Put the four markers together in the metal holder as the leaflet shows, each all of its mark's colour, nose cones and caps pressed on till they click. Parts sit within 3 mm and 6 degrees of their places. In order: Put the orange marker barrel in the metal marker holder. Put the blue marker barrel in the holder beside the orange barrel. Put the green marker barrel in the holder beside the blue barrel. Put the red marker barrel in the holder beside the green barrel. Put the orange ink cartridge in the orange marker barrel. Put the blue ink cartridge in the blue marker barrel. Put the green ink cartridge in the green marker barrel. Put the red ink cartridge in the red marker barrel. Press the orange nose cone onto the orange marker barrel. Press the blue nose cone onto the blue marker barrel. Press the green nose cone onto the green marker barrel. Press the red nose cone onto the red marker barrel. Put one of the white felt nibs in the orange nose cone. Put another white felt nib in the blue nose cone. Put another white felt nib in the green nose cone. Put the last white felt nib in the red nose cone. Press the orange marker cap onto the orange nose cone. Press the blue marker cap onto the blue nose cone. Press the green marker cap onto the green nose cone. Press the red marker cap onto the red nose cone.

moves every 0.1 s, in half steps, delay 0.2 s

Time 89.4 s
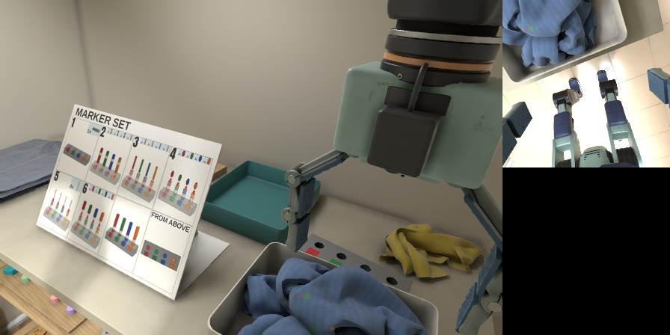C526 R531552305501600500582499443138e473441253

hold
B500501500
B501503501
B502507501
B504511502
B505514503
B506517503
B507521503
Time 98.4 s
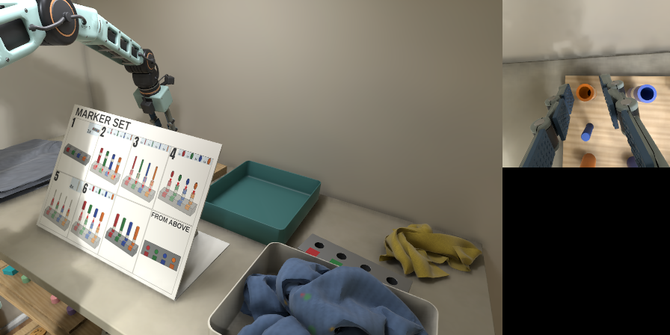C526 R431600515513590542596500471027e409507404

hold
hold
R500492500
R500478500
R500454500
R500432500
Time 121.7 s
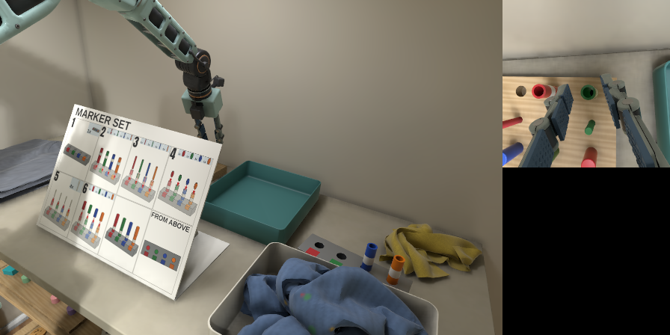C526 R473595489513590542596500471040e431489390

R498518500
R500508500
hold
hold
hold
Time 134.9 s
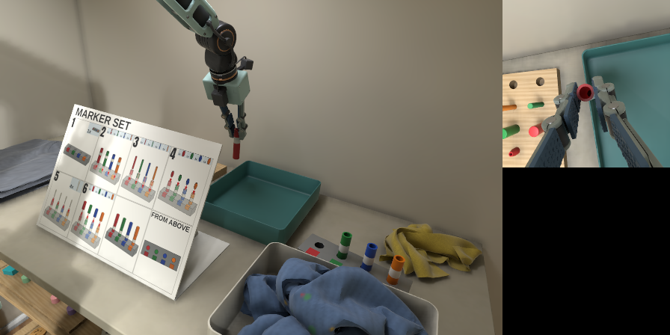C526 R498575460519590540591500458018e436469372

R578492418500508500500
R572492419500508500500
R569496417498508500500
R567498414498508500500
R564500410500508500500
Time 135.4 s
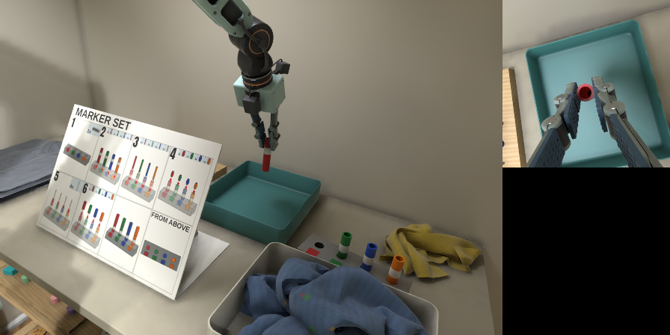C526 R517573440521590539588500452018e444466363

R557502407500508498500
R553506404500508498500
R551510404500508500500
R547518405500508500500
R545526403500508500500
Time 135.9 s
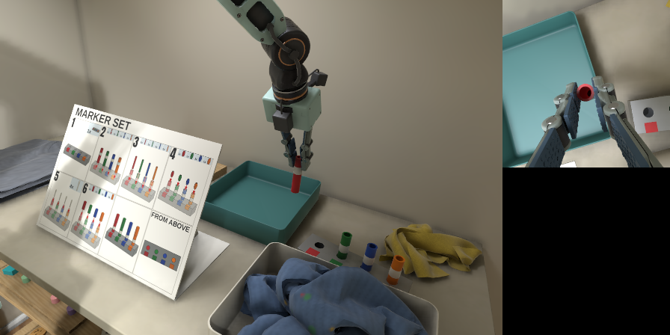C526 R534574411525590537584499445018e452464348

R538538412500508500500
R531548432500508500500
R521550456498506500500
R511538480
R503524493
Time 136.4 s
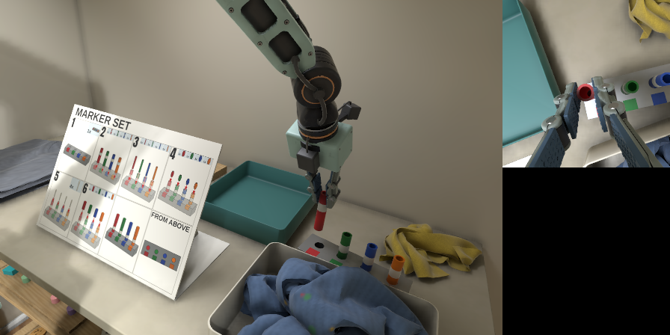C526 R543585391527590535580499439018e461468339

R500510498
hold
R500500500
hold
R500504498502500500500
R498510498502500498500
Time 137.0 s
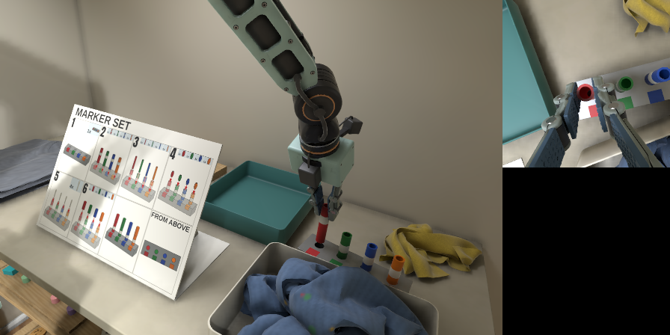C526 R544588390527590534579499439018e462469339

R498518498501500496500
R500520500
R500526500
R500534500
R500536500
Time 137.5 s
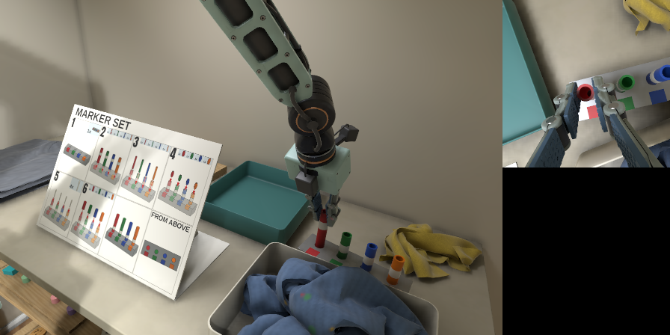C526 R543593390529589535579498439018e464471338

R502528500
R500518500
hold
hold
hold
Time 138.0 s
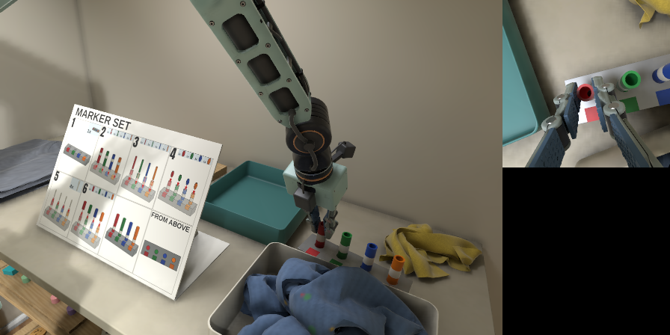C526 R544600390529589535579498439018e467475337

R500500500500500500511
hold
hold
hold
R500494500
R500484500
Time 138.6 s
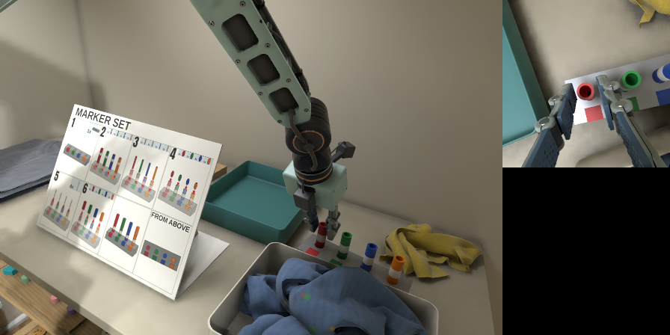C526 R544600390529589535579498439030e467475337

R500466500
R500444500
R491440522
R479454558498496502500
R468476587496494503500
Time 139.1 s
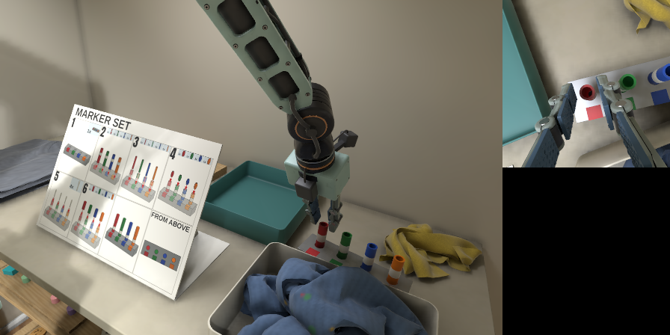C526 R544590390530589535579498439030e462469338

R461490596496494503500
R455496593498494500500
R450498589498494500500
R446502588498494502500e467506558
R441502585498494502500
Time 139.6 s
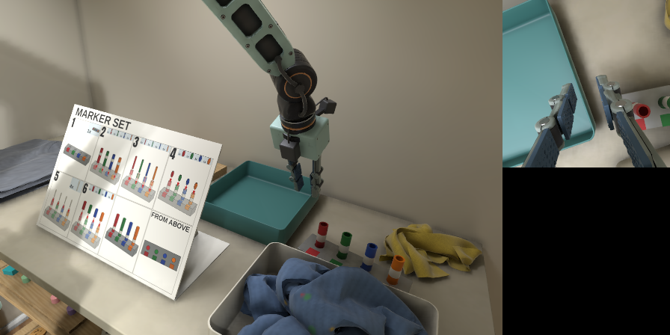C526 R533585413526590535583498444030e455469354

R437504584498494500500
R436504578498494500500
R430504581498494502500
R429506575498494502500
R427506573498494500500
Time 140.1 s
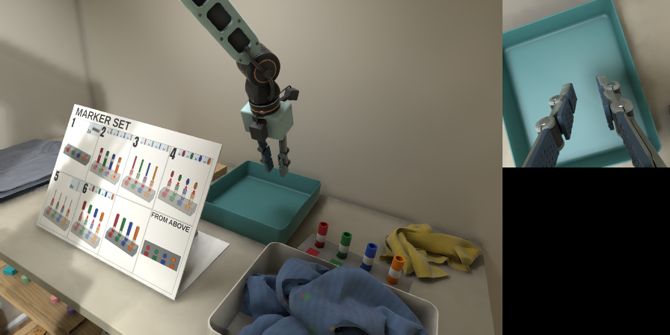C526 R517586436523591534586498448030e445471368

R425506571498494500500
R424506569498494502500
R422508566498494502500
R420510564498494500500
R417508563498494500500
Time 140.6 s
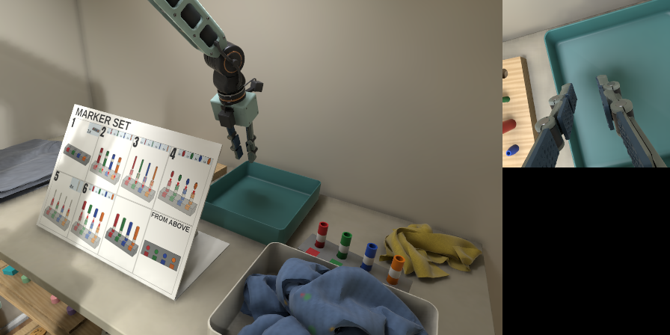C526 R496588456519592534588499453030e434474379

R415508563498494502500
R417510561498494502500
R417512559498494502500
R414512557498494502500
R420512552498494500500e452524528
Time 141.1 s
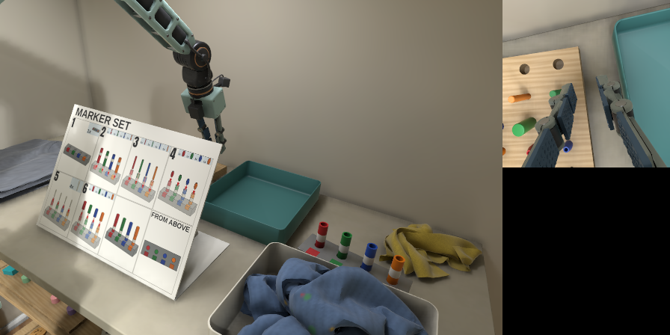C526 R473590474516593533591499458030e422479388

R428512544500494500500e458522525
R441510534500496502500
R463510522
R480506514
hold
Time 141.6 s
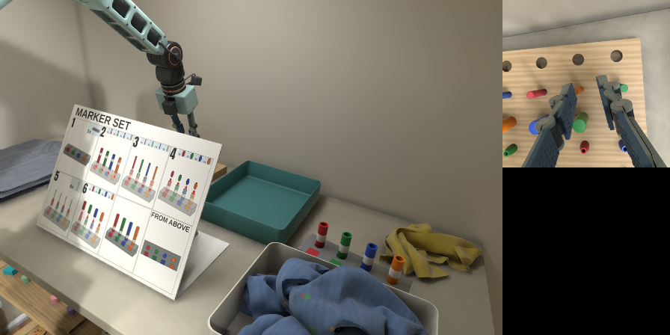C526 R454594486514594532593499462030e413484394

hold
hold
hold
R500516502
R502528502
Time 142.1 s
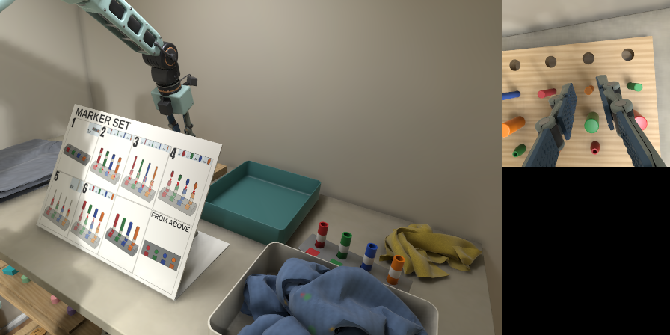C526 R453594487514594533593500462030e412485394

R502528502
R500516500
R500508500
R500502500
R500500500
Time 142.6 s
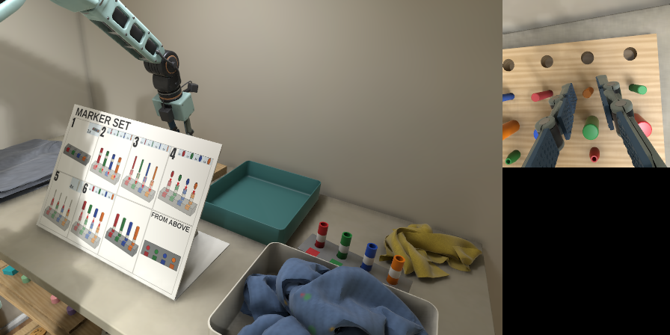C526 R453599487513594533593500463030e413488396

hold
R500500500500498500478
hold
hold
hold
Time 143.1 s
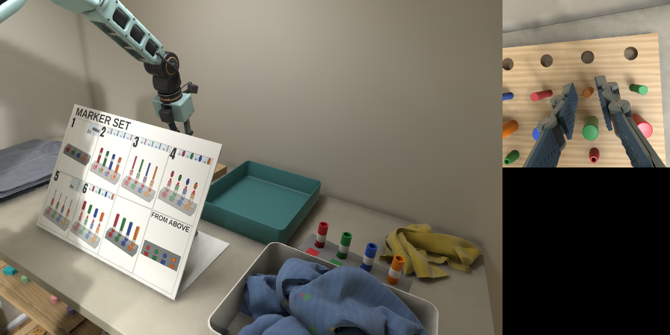C526 R453600487513594533593500463016e413488396

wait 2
R500498500
R500486500
R500468500
R500444500
R503426495498502500500
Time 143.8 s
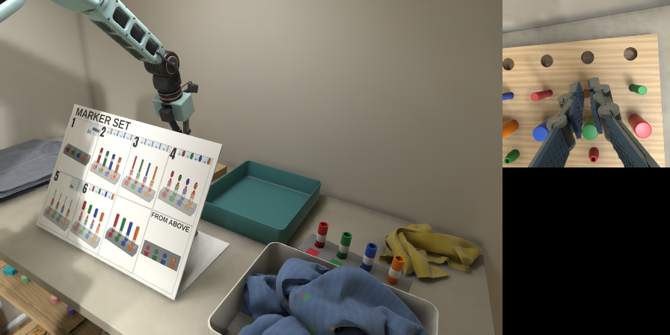C526 R453597487513594533593500463010e413486395

R521422478498504500500
R542430459500506500500
R561448441500508500500
R570466432500508500500
R573478429500508500500
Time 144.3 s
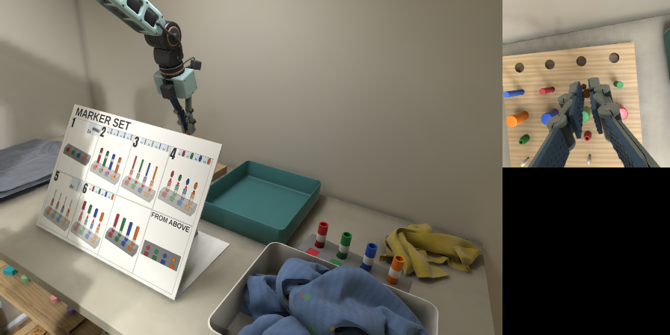C526 R459579481514594532592500460010e414474386

R577482426498508500500
R575486427498508500500
R575488427498508500500
R577490424500508500500
R577492426500508500500
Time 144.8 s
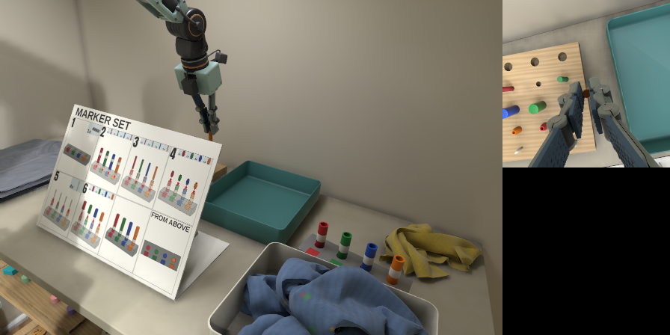C526 R479573461517594531588500453010e423465375

R575494427498508500500
R575494427498508500500e526492473
R575496427500508500500e528494473
R577496426500508500500e532496472
R577496426500508498500
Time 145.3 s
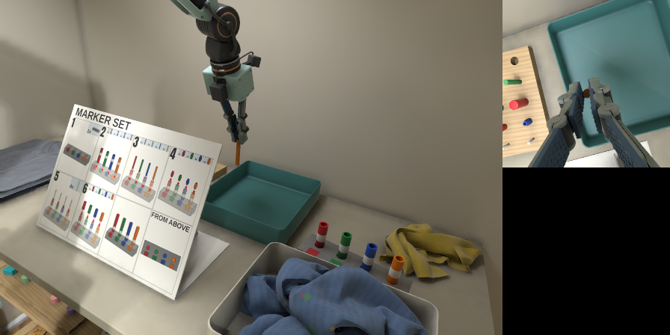C526 R500571440519594529585500447010e432462367

R577496426500508498500
R575498427500508500500
R577498424498508500500
R577500426500508500500
R577500426500508500500
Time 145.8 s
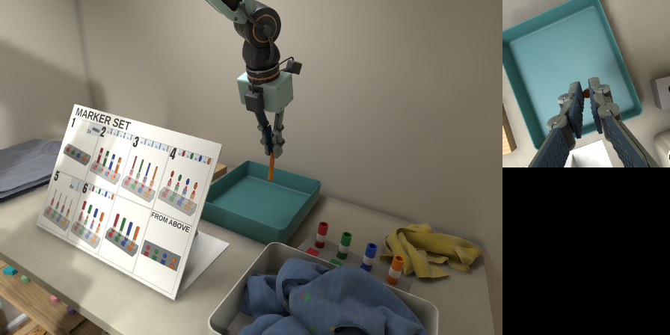C526 R521570420521594528580500440010e442462359

R577502424500508500500
R575502427500508498500
R577502424500508498500
R577502426500508500500
R577502426500508500500
